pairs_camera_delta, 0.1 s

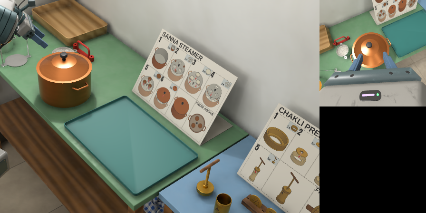R -446 -253 1804, 53 48 70, 35 63 -70, 60. Camera 1271, 8 -77 -64

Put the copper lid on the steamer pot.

done
